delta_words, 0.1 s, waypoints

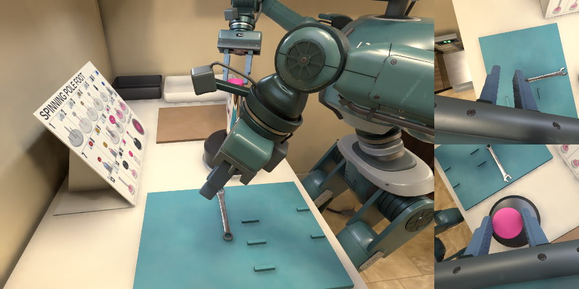R 50 212 690, -11 86 -50, -98 -1 20, 44. L -5 242 294, -48 87 14, 30 1 95, 21. Base. Camera 477, 0 52 86, 100 0 0

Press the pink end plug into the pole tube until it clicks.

R right 0 tipaway 0 open 10 L near 1 tipaway 0 B500500500
